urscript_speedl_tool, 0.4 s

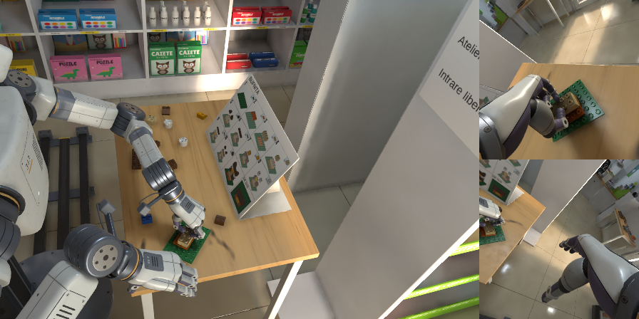R -66 768 357, 0 100 0, 97 0 25, 96, tips 15 -12 123, 21 106 124, 4 106 125, -13 107 122, -28 104 102. L -29 1001 623, 0 100 0, -90 0 43, 8, tips 18 -31 106, 18 -62 108, 6 -45 63, -10 -42 57, -22 -42 52. Base. Camera 1035, 9 72 68, 99 -12 0

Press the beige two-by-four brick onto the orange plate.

speedl(in_tool([0.000, 0.000, 0.000, 0.00, 0.00, 0.00]), a=5) # right
rq_move(0) # right
set_thumb([0.000, 0.000, 0.000]) # right
set_index([0.000, 0.000, 0.000]) # right
set_middle([0.000, 0.000, 0.000]) # right
set_ring([0.000, 0.000, 0.000]) # right
set_little([0.000, 0.000, 0.000]) # right
speedl(in_tool([0.000, 0.000, 0.008, 0.00, 0.00, 0.00]), a=5) # left
rq_move(245) # left
set_thumb([0.000, 0.000, 0.000]) # left
set_index([0.000, 0.000, 0.000]) # left
set_middle([0.000, 0.000, 0.000]) # left
set_ring([0.000, 0.000, 0.000]) # left
set_little([0.000, 0.000, 0.000]) # left
set_base([0.000, 0.000, 0.000])
